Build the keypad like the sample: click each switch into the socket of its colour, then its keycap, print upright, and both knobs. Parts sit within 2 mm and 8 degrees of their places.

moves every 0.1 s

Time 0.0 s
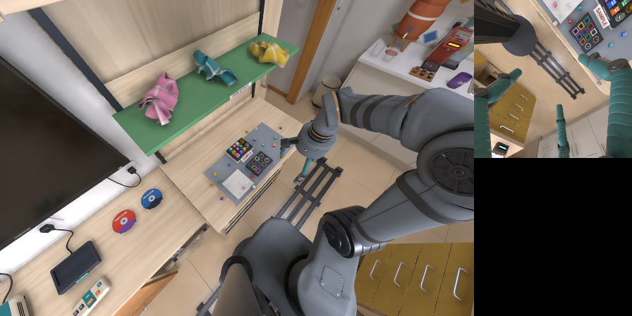C561 R561639320500600500428500570128e571538269 E544561

R500500500500500500460
R504497498500498500460
R511492496500494500460
R524484491500488500460
R537476484500482500460
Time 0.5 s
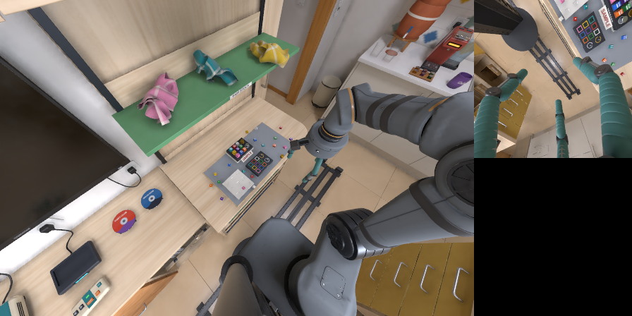C561 R568634316500600500420500560104e574537265 E544561

R544469478500477500460
R547466473500474500460
R544467472500475500460
R540469472499477500460
R533473475499480499460
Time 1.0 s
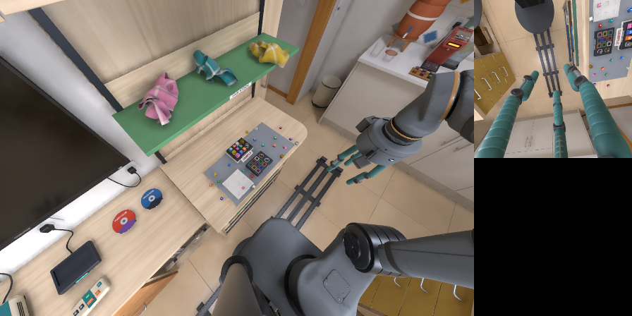C561 R591617302499600501402499519059e583537245 E544561

R526479479499484499460
R518485484499488499460
R511491490499492499467
R505496496
R501499499499499500500
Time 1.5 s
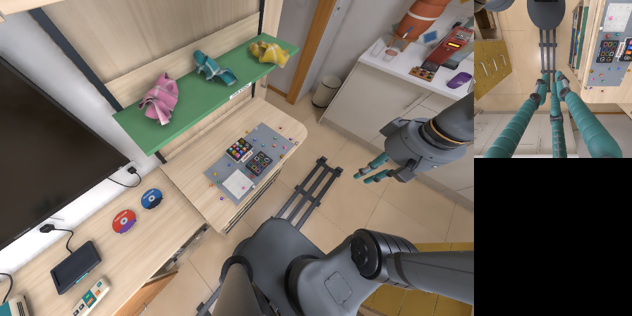C561 R598611296500600501400500503014e585537238 E544561

hold
hold
hold
R500502500
R500506500e501507501
R500511500e501513501
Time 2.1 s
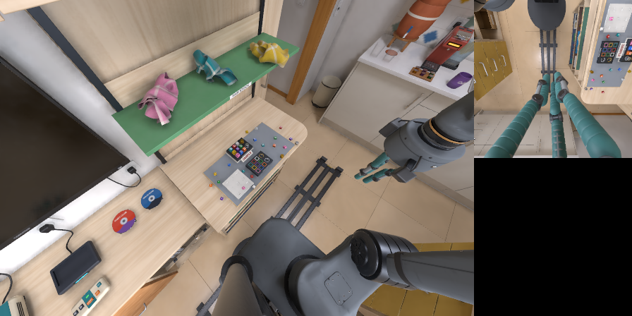C561 R598611296500600500400500502013e585537239 E544561

R500515500e501517500
R500519500e500519500
R500522500e500521501
R500525500e500521501
R500526500e500521501
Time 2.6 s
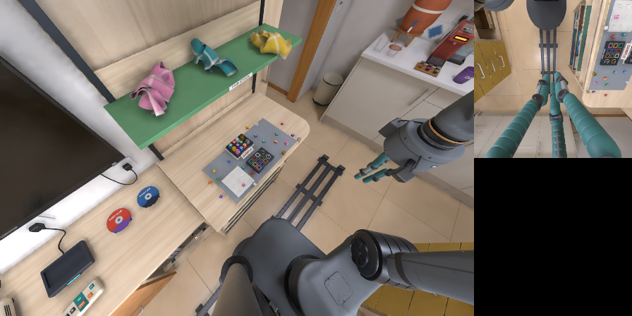C561 R598612296500600500400500502013e585537239 E544561

R500523500e500521500
R500520500e500521500
R500520500e500521500
R500520500e500521500
R500521500e500521501
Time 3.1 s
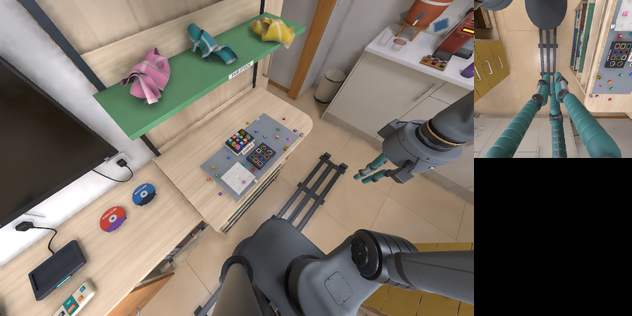C561 R598612296500600500400500502013e585537239 E544561

R500520500e500521501
R500521500e500521501
R500522500e500521500
R500521500e500521500
R500521500e501521500
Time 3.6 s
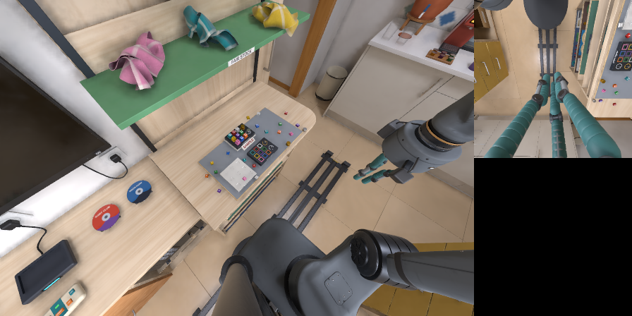C561 R598613296500600500400500502013e585537239 E544561

R500520500e500521500
R500520500e500521501
R500521500e500521501
R500521500e500521500
R500521500e500521500
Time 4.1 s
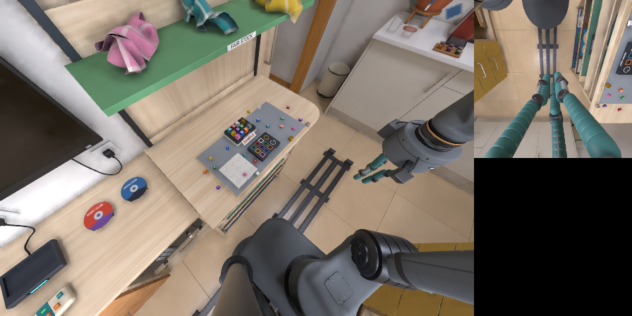C561 R598612296500600500400500502013e585537239 E544561

R500520500e500521500
R500521500e500521500
R500521500e500521501
R500520500e500521501
R500521500e500521500
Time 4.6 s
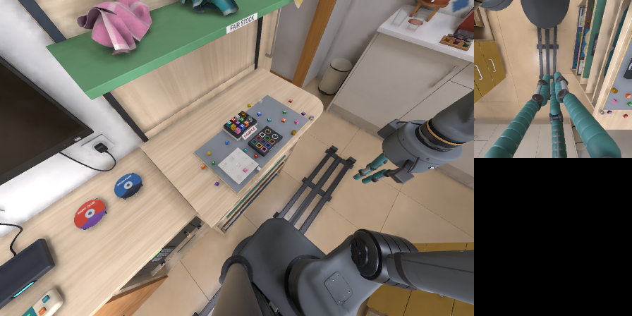C561 R598612296500600500400500502013e585537239 E544561

R500521500e500521500
R500519500e500521500
R500516500e500521500
R500512500e501518500
R500508500e501511501
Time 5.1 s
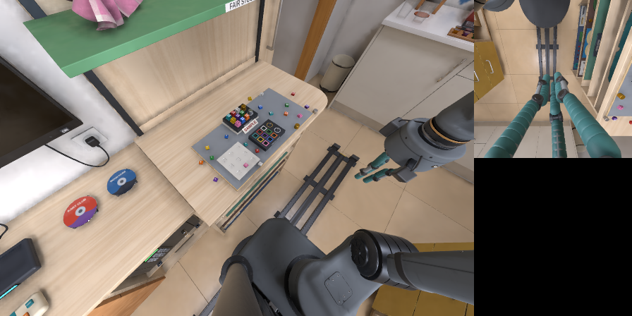C561 R598611296500600500400500502013e585537239 E544561

R500504500
R500502500
hold
hold
hold
B501500503
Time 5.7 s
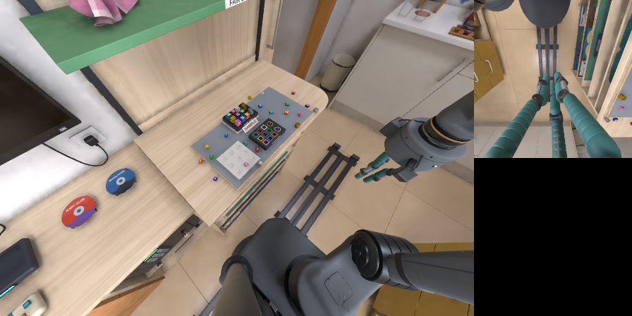C561 R598611296500600500400500502013e585537239 E544561

B503500508
B505500515
B508500522
B510500529
B513499536
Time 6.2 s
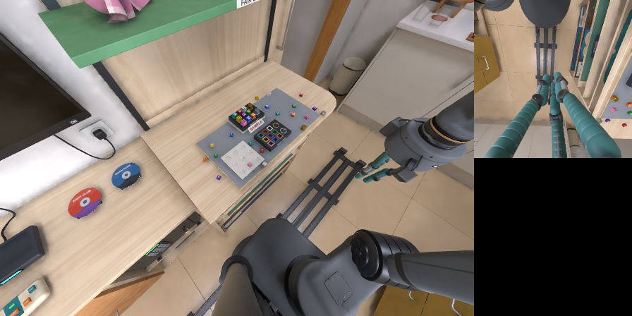C561 R598611296500600500400500502013e585537239 E544561

B515499542
B518499547
B521497553
B523496559
B525495563
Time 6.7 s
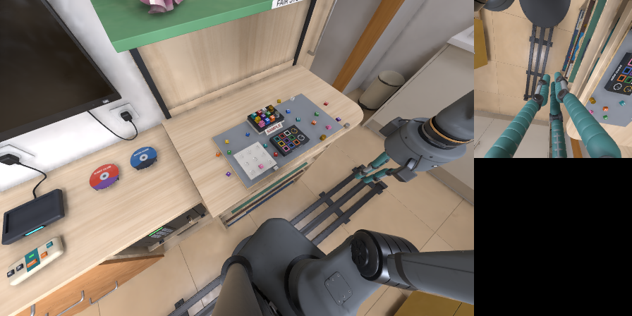C560 R598611296500600500400500502013e585537239 E544561

B528493567
B530491571
B531488575
B532485578
B533483580
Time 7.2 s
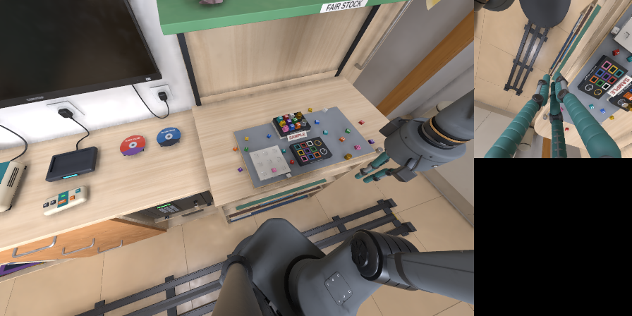C561 R598611296500600500400500502013e587537241 E544561

B533481582
B532479583
B531476583
B529474583
B528473583
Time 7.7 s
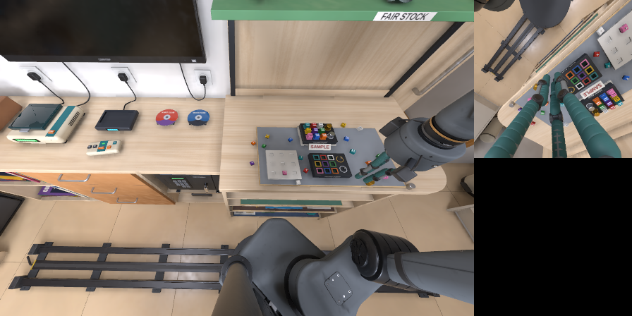C561 R598611296500600500400500502013e585537239 E544561

B525471582
B522470580
B520471578
B517472575
B514473571
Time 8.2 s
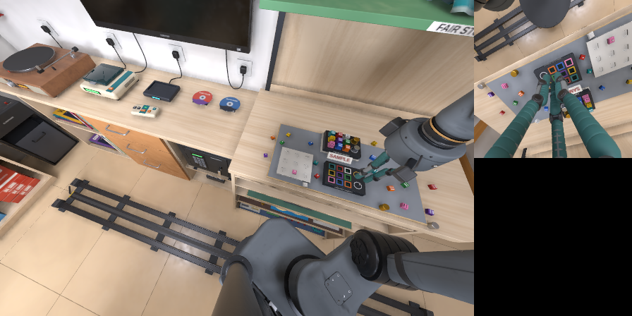C561 R598611296500600500400500502013e585537239 E544561

B512474568
B509475563
B507477559
B506480553
B504482548
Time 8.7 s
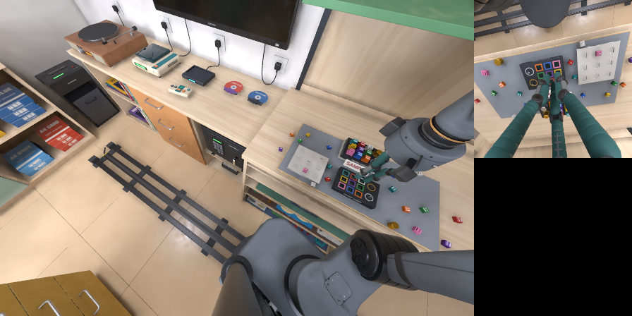C561 R598611296500600500400500502013e585537239 E544561

B503484542
B502487536
B501490529
B501492523
B500494516
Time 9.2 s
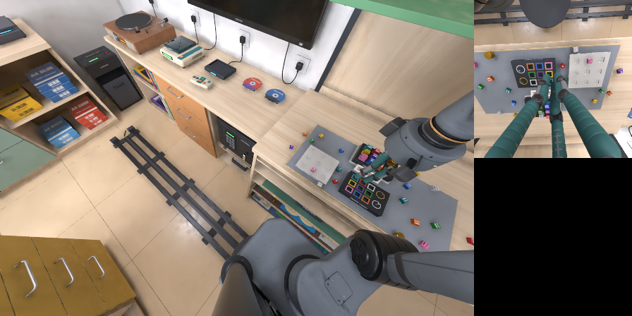C561 R598611296500600500400500502013e586537239 E544561

B500497509
hold
hold
hold
hold
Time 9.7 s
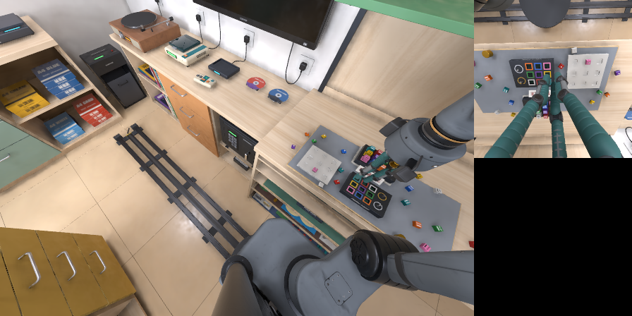C561 R598611296500600500400500502013e585537239 E544561

hold
hold
E488498
E464493
E431487
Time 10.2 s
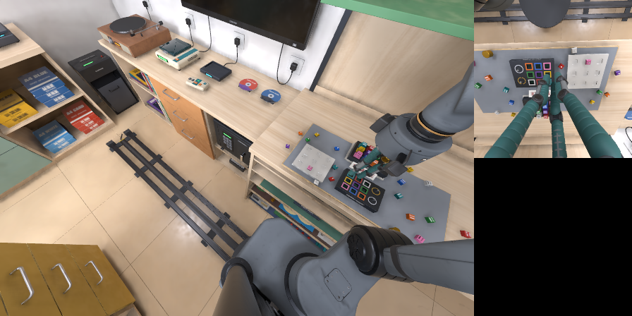C560 R595611300500600500400500497013e585537243 E541560

E399481
E373476
E358473
E353472
E361474
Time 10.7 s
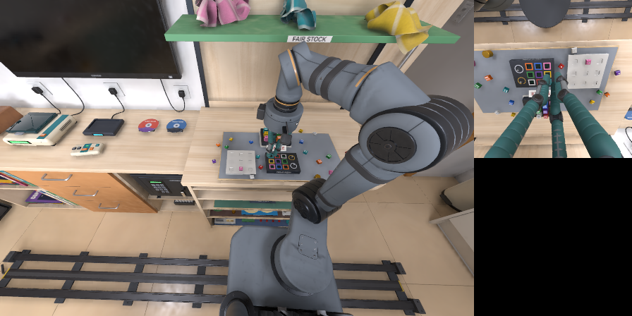C552 R525613344500600500428500431013e557540295 E499552

E380477
E409483
E444489
hold
hold
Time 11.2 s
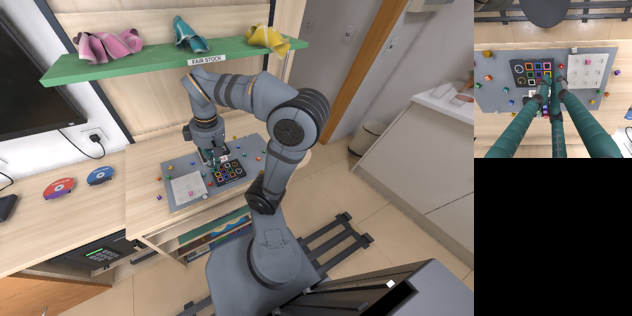C548 R480615344500600500460500408013e528541310 E476548

hold
hold
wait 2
R494503496500494500517
R486507491500487500500
R473512485500477499500
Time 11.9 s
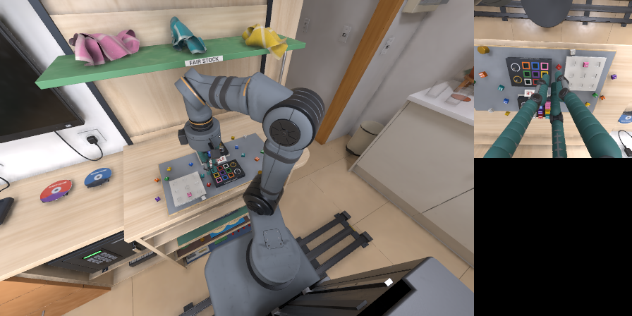C548 R477616342500600500467500406016e526541311 E476548

R463517479500468500500
R460520476500464500500
R463520477500465501500
R469519481500471501500
R477516486500477501500
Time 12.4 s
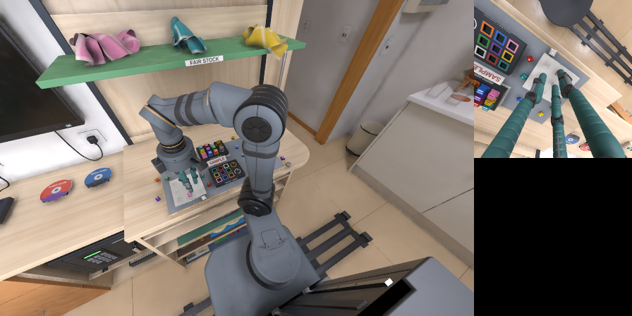C548 R457627331501600500529500404030e511541314 E476548

R486512492500484501500
R493508496500491501500
R497504498499496501500
hold
hold
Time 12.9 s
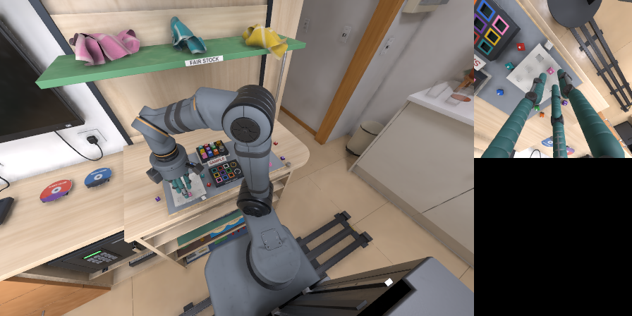C548 R453631328500600500545500411030e507542315 E476548

hold
hold
hold
hold
R504504502
R508508503500499500500
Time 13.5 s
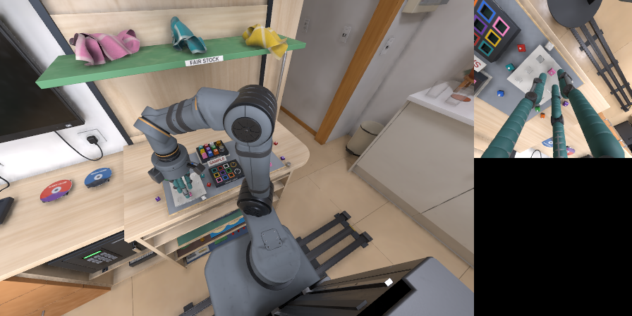C548 R454632329500600500545500411030e508542315 E476548

R507510503
R503510501
R501510500
R500507500
R500504500
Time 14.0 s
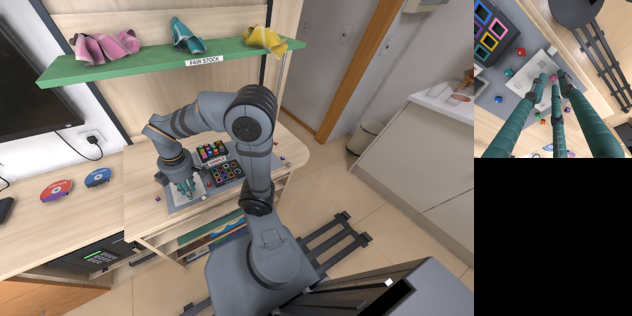C548 R455636329500600500546500411030e508542315 E476548

R500501500
hold
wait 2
R500500500500500500481
hold
hold
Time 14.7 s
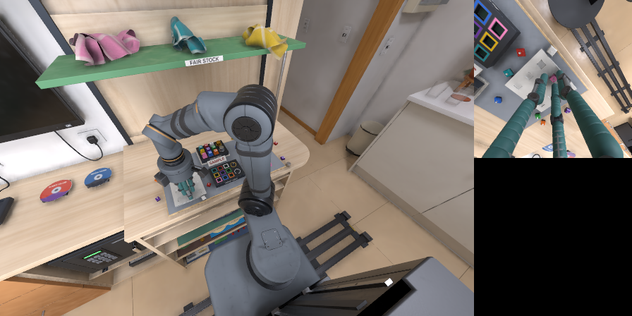C548 R455636329500600500546500411024e508542315 E476548

hold
hold
hold
hold
hold
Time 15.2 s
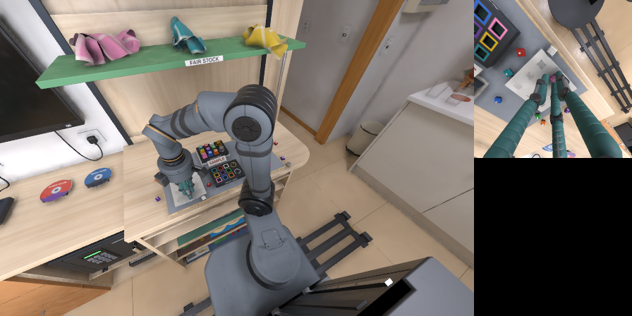C548 R455636329500600500546500411018e508542315 E476548

R500497500
R500491500
R508487505
R524485514
R539486522500501500500
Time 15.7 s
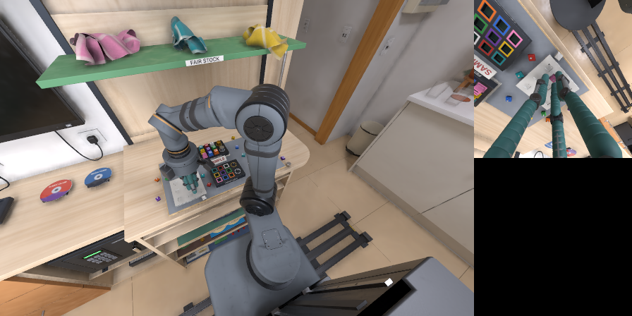C548 R462631333499600500546500411018e514541315 E476548

R548490526
R546494525500501499500
R538497521
R527500515501501499500
R517503509501501499500
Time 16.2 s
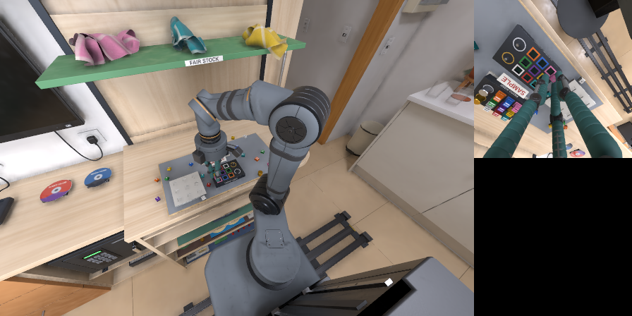C548 R482629344499600500544500410018e529541312 E476548

R508503505
R503502502
hold
hold
hold
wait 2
